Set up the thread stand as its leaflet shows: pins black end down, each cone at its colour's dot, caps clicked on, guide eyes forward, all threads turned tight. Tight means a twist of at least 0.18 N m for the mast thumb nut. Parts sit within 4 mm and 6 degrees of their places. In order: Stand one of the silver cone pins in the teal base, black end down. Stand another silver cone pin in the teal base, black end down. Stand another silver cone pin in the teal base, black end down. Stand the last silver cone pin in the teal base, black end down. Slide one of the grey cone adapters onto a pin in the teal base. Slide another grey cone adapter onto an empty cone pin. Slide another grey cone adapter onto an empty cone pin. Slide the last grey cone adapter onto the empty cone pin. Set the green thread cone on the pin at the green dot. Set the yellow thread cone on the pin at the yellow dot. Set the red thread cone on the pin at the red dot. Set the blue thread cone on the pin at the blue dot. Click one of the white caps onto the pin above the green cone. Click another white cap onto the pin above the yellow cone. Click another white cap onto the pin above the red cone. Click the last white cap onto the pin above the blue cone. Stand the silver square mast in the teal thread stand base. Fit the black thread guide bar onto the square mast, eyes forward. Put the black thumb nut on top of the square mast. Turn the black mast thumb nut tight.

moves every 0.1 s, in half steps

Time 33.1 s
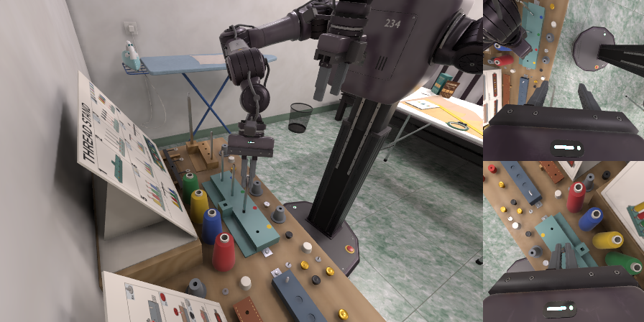C537 R510603360499590457400500502007e498538463 L553549383500600500576500565060e619464348

R502508501
R502510501
R502510501
R502508501
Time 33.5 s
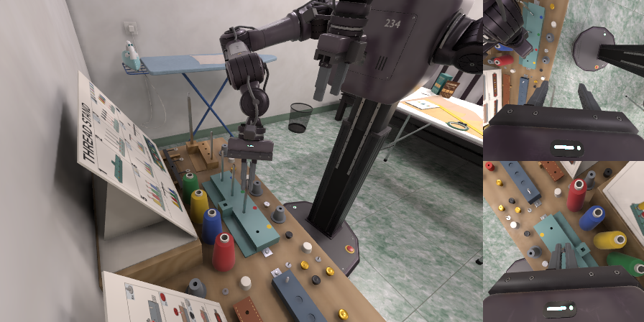C537 R510606360499590457400500502007e498539463 L553549383500600500576500565060e619464348

R502506501
R502504501
hold
hold
R501500503500500500515
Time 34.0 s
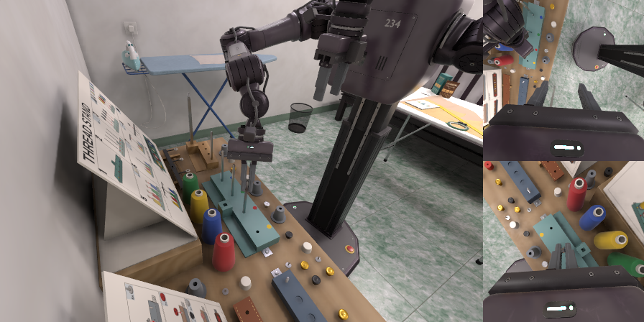C537 R510606360499590457400500502007e498539463 L553549383500600500576500565060e619464348

hold
hold
hold
R502500501
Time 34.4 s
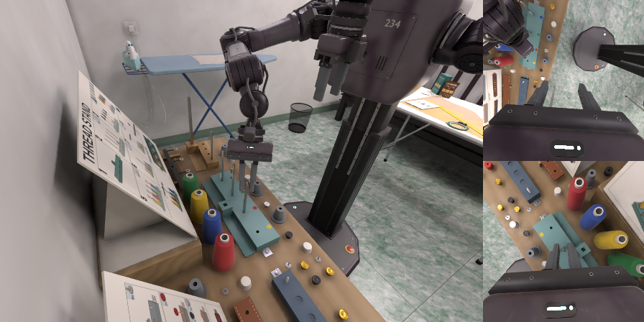C537 R510607360499590457400500502021e498539463 L553549383500600500576500565060e619464348

hold
R504494502
R502478510e495484502
R503464517
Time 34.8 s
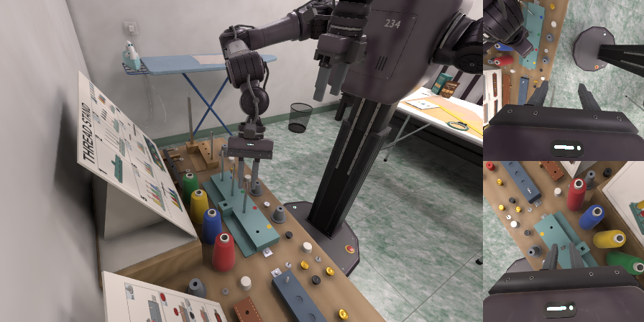C537 R510604361499590457400500502022e498538464 L553549383500600500576500565060e619464348

R503454521
R500450527500498500500
R494448535498494499500
R488450548497490501500
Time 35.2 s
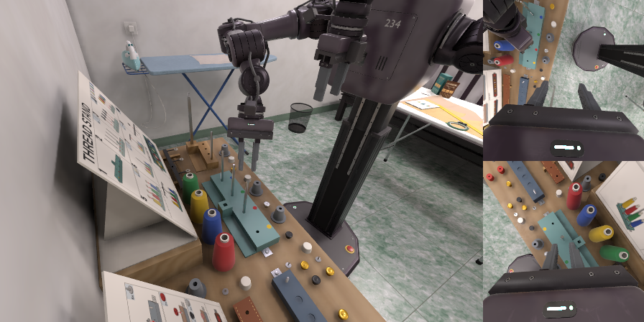C537 R509593368500590456400500499022e495534469 L553549383500600500576500565060e619464348

R476456564496486500500
R467464577494484499500
R459474585494482499500
R457482584492480498500
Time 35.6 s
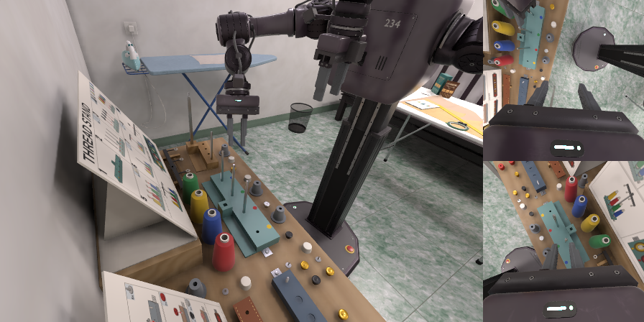C537 R501586385506588453401499487022e494531488 L553549383500600500576500565060e619464348

R458488582492480498500
R457492584494480499500
R455496583493478496500
R455502583493480496500e523480567
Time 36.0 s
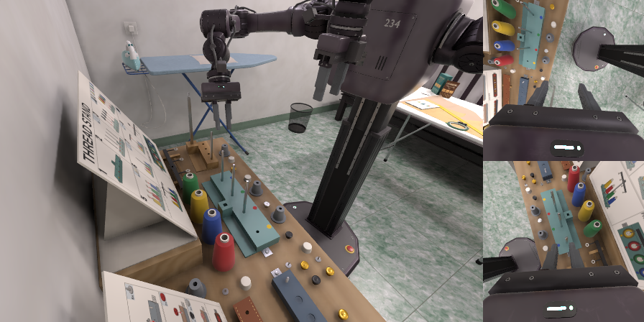C537 R491585404515585449404500471022e498528508 L553549383500600500576500565060e619464348

R458508577494482499500e522478555
R460518572494484499500
R470528557496488498500
R481534540498492499500
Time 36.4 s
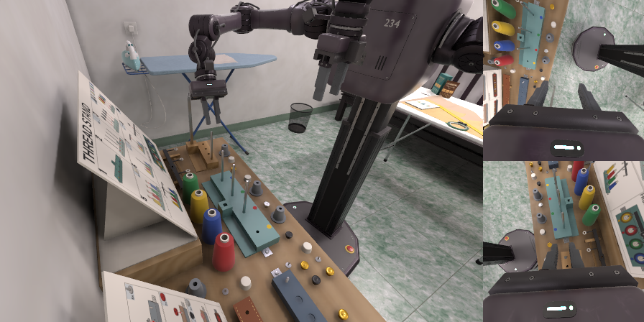C537 R483590418522582448408500461022e503524519 L553549383500600500576500565060e619464348

R490530520498494499500
R499522506
R504514502500498500500
R504506502
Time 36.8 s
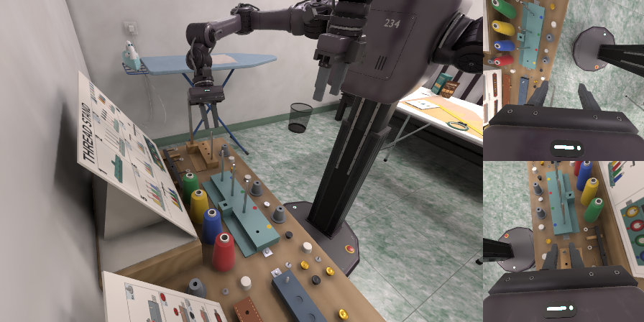C537 R482595420524582448409500459022e504525520 L553549383500600500576500565060e619464348

R502502501
hold
hold
R503500499
R502514501
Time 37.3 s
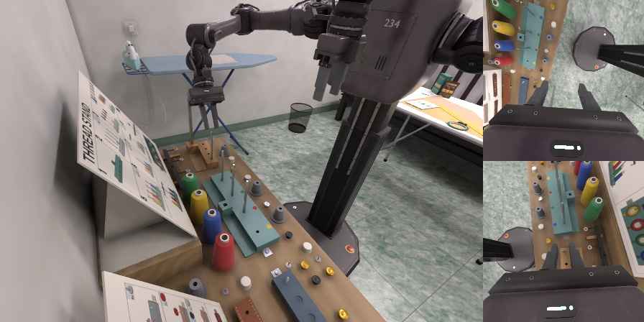C537 R481595420524582448409500459022e504525519 L553549383500600500576500565060e619464348

R501530503
R501536503
R504538502
R504532502
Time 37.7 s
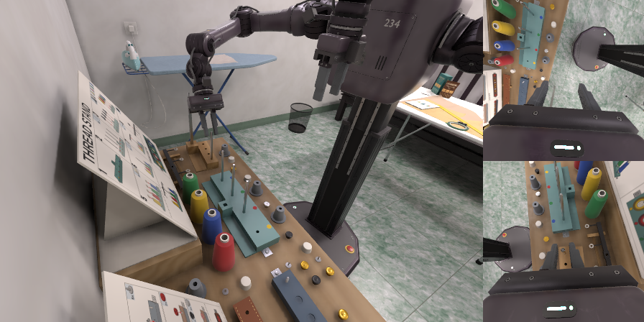C537 R481603420524582448409500459022e503527519 L553549383500600500576500565060e619464348

R504524502
R503512499
hold
hold
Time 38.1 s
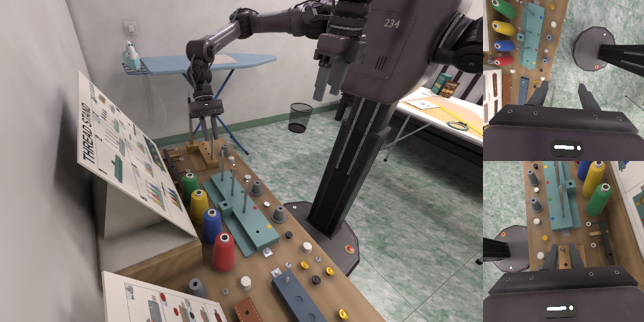C537 R481606420524582448409500459022e503529518 L553549383500600500576500565060e619464348

hold
R502498501500500500478
hold
hold
hold
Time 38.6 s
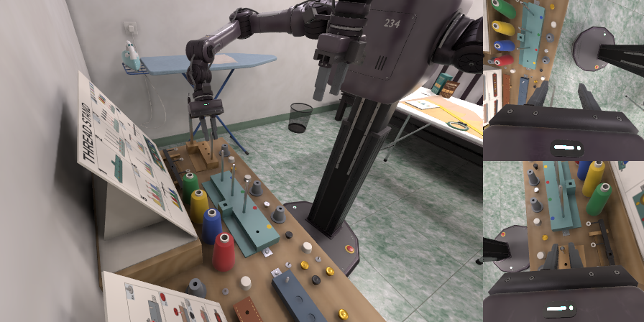C537 R481607420524582448409500459012e503529518 L553549383500600500576500565060e619464348

hold
hold
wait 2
R504490500
R504478500
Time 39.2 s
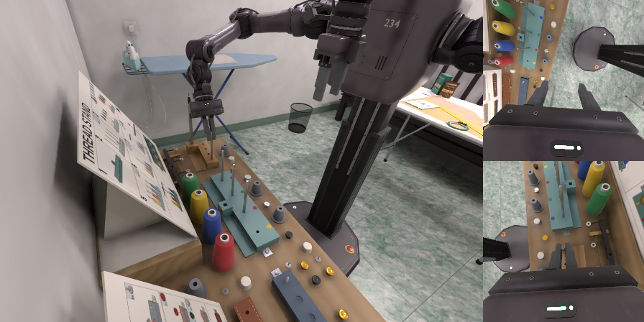C537 R481606420524582448409500459006e503528518 L553549383500600500576500565060e619464348

R503468499
R503466499
R502460496
R501450494500502500500
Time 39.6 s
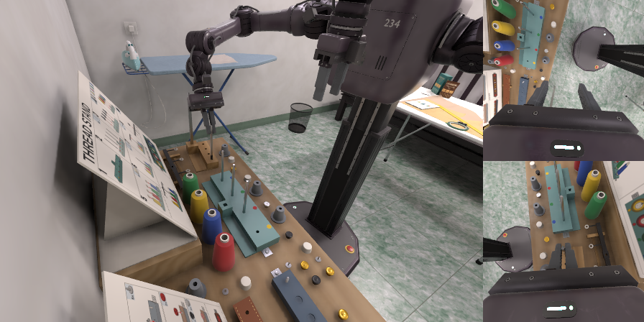C537 R481599420524582448409500459006e503527519 L553549383500600500576500565060e619464348

R497448479500504500500
R492454456500506500500
R493464432500508500500
R500474413500510500500
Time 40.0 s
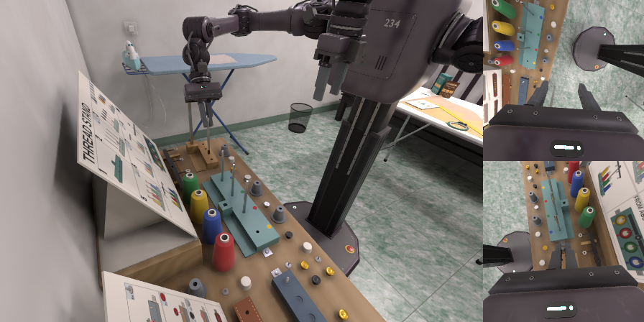C537 R479589411522582447407500463006e500527513 L553549383500600500576500565060e619464348

R509480400499512502500
R519486398501514503500e477510424
R528490402499514502500e480506426
R534492403499514502500
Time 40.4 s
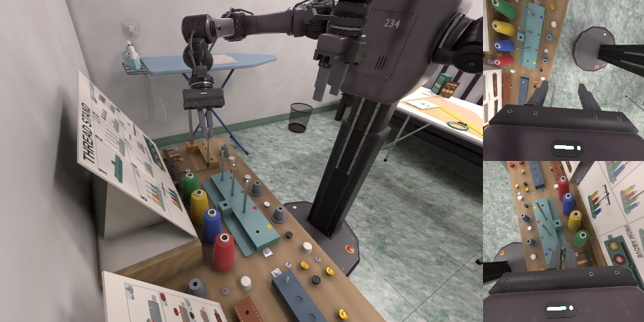C537 R482586389516582445404500472006e495529498 L553549383500600500576500565060e619464348

R539496406500516500500
R546498407500516500500
R550498411500516500500
R555500414500516500500
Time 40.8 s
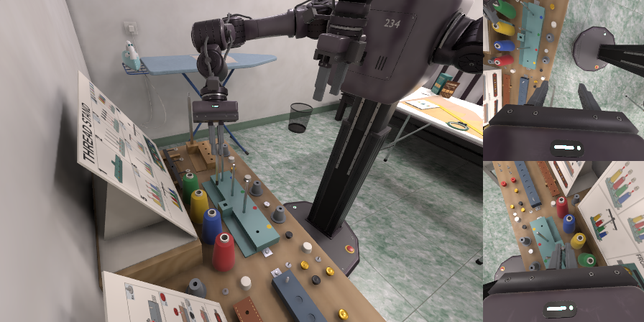C537 R490586371510582444402500482006e494532481 L553549383500600500576500565060e619464348

R562504419499514502500
R569506422499514502500
R572512430500514500500e516508426
R576518439500512500500
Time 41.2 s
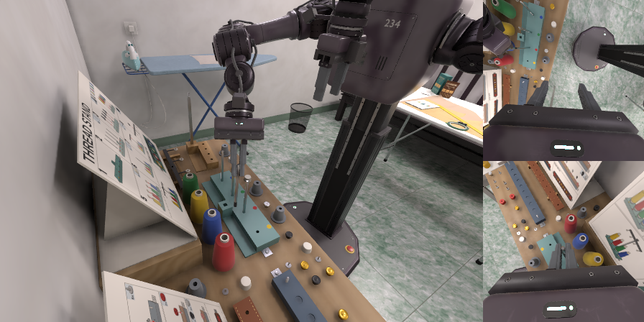C537 R505588351503582444400500495006e497535464 L553549383500600500576500565060e619464348

R571522455499510502500
R561532472500508500500
R542534487500506500500
R521532497
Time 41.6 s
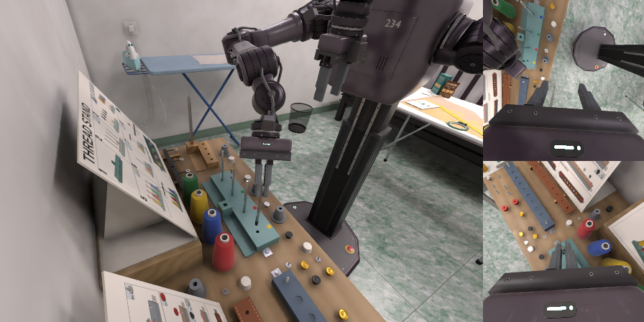C537 R518595343499583444400499501006e501539455 L553549383500600500576500565060e619464348

R508522502
hold
hold
hold
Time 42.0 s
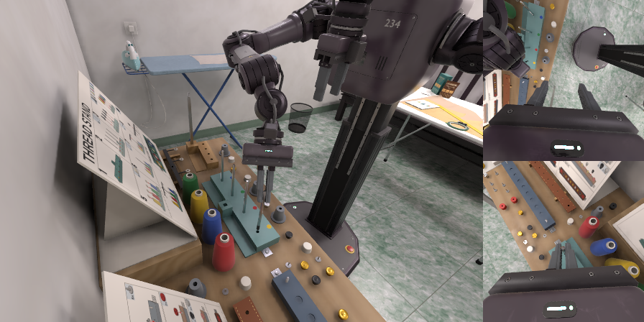C537 R519598343499582443400499501006e501541455 L553549383500600500576500565060e619464348

hold
R502498501
hold
hold
R501498503
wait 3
R502500501500502500500
hold
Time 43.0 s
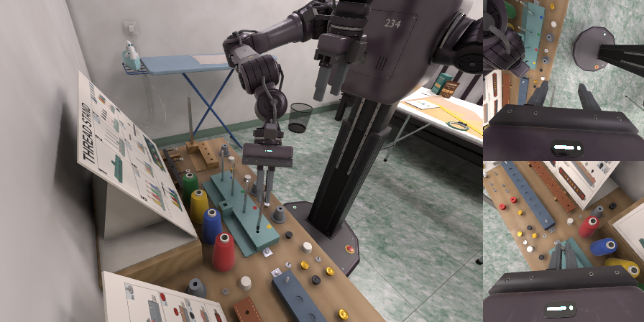C537 R519598343499583444400500502006e501541455 L553549383500600500576500565060e619464348

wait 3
R501500503
R503504504
R503508504
R503510504
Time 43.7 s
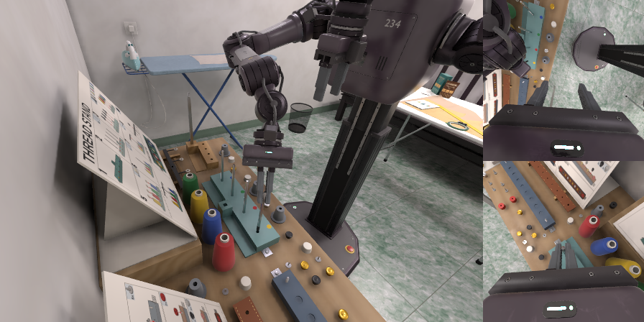C537 R519600343498583444400500502006e501541455 L553549383500600500576500565060e619464348

R501510503
R501508503
R502508501
R504510502
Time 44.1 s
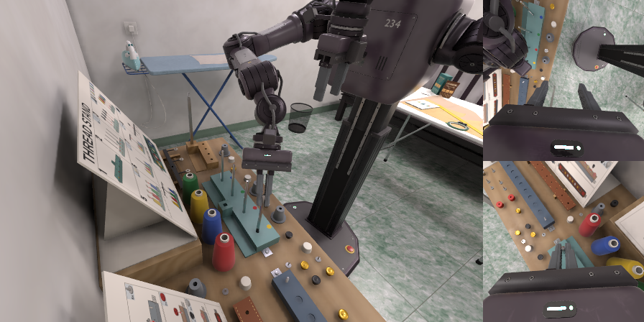C537 R519602344499583444400500502006e502542456 L553549383500600500576500565060e619464348

R502510501
R502508501
R502508501
R501508503
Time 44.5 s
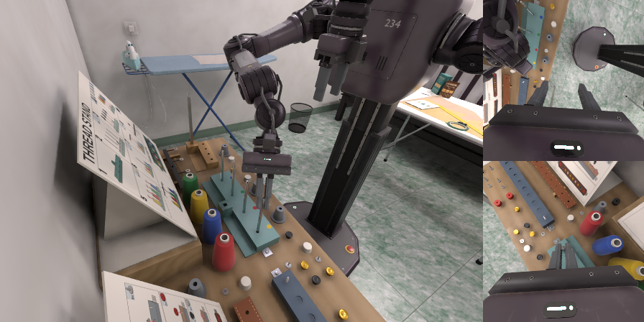C537 R519604343498583444400500502006e502543456 L553549383500600500576500565060e619464348

R501508503
R501510503
R502506501
hold
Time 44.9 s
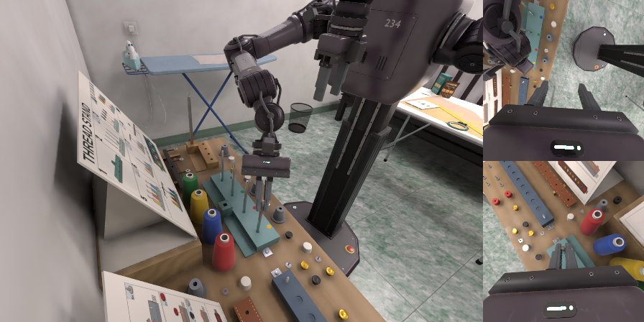C537 R519606344498583444400500502006e502544456 L553549383500600500576500565060e619464348

hold
R502500501500500500536
hold
hold
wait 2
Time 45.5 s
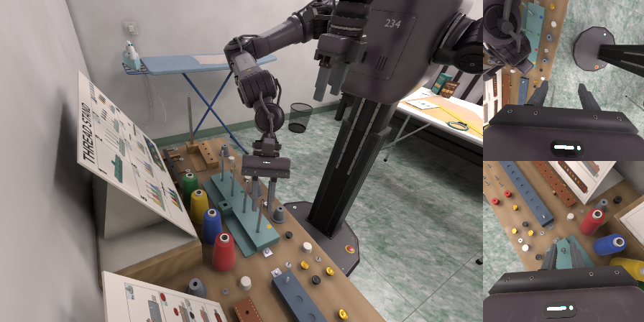C537 R519607344498583444400500502032e502544456 L553549383500600500576500565060e619464348

hold
hold
hold
R502494505
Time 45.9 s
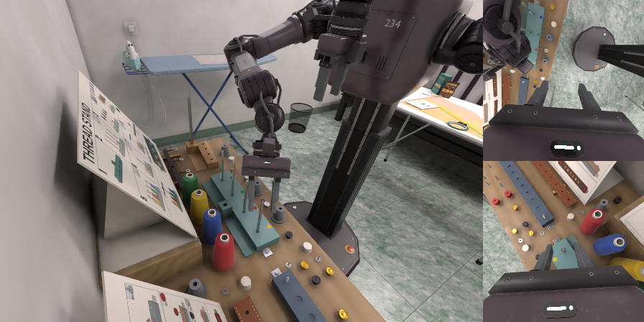C537 R519607344498583444400500502042e502544456 L553549383500600500576500565060e619464348

R501478516
R500462527e486482520
R501454534498498499500e484478523
R500456540498496499500
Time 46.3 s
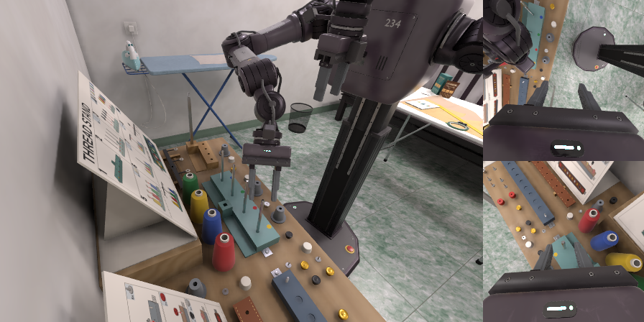C537 R519600348499582443400500502042e500541460 L553549383500600500576500565060e619464348

R493462555500492500500
R483472572500488500500
R475484588498486499500
R471496597496482498500
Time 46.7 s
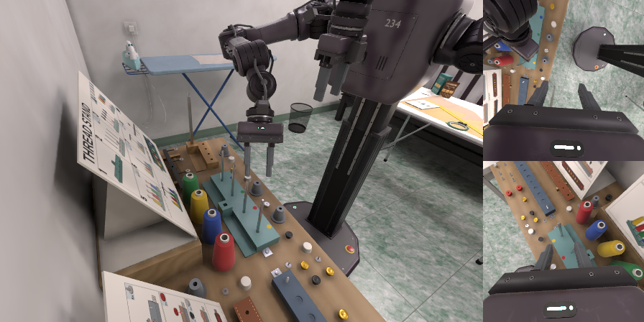C537 R515594363503582443400500494042e496539476 L553549383500600500576500565060e619464348

R467500600496480500500
R466506597496478500500
R467510595496476498500
R467512595498476499500e515470587
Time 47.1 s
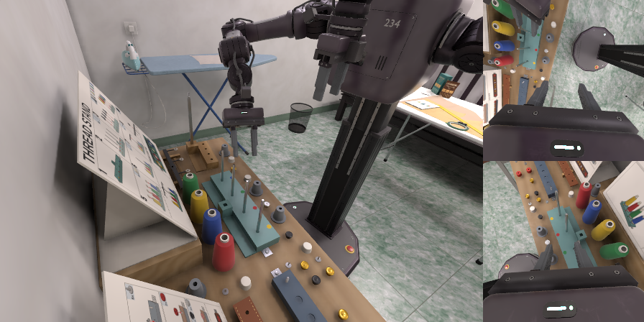C537 R508595385514580441403500477042e497536500 L553549383500600500576500565060e619464348

R467514595496476498500
R467516595496476498500
R467520595496476498500
R465520594496474498500
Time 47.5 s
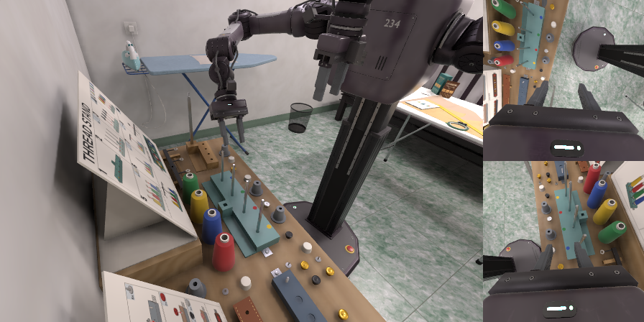C537 R500599406525578442408500460042e503529517 L553549383500600500576500565060e619464348

R465524594496474498500
R468526593498476499500
R468530593498478499500
R471534592498478499500
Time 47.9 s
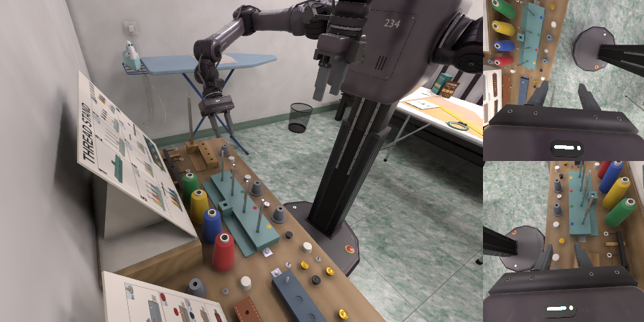C537 R492605427536576446417500444042e507526524 L553549383500600500576500565060e619464348

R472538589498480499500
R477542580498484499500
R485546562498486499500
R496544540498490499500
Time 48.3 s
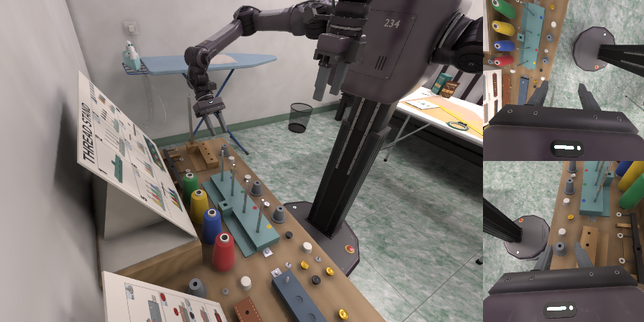C537 R486614444544575450425500434042e507527524 L553549383500600500576500565060e619464348

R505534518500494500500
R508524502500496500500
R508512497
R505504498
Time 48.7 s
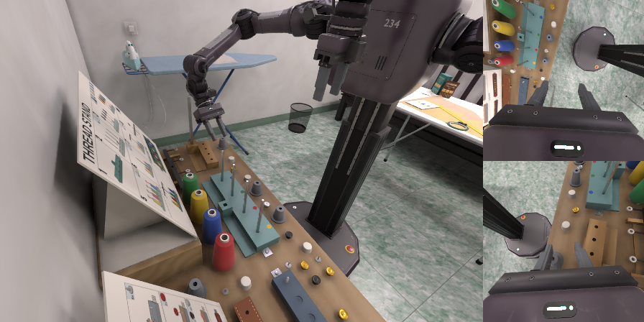C537 R487620446546574451428500431042e506529522 L553549383500600500576500565060e619464348

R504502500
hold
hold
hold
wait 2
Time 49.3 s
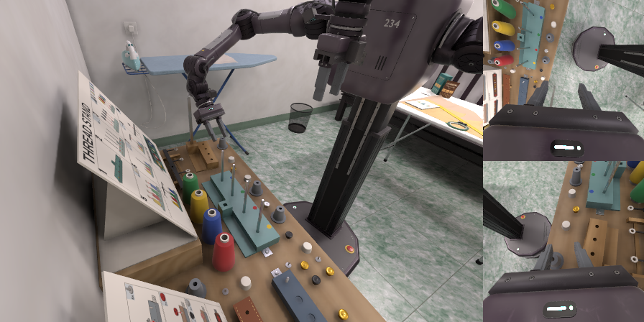C537 R487621446546574451428500431042e506529522 L553549383500600500576500565060e619464348

R504498497
hold
hold
R498492519
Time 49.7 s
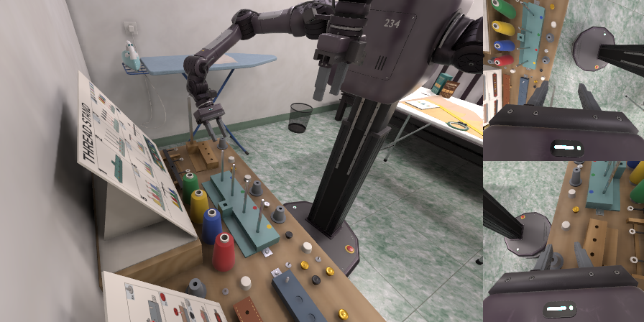C537 R487621446546574451428500431042e506529522 L553549383500600500576500565060e619464348

R491490538500498500500
R486490551
R488492552
R495498538
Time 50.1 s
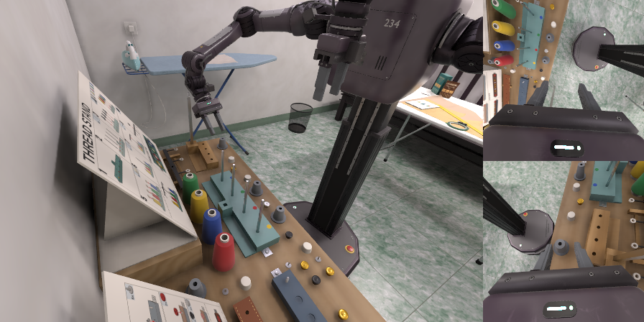C537 R484619457546574451428500431042e507527525 L553549383500600500576500565060e619464348

R503504517
R506504505
R504502502
R504502502
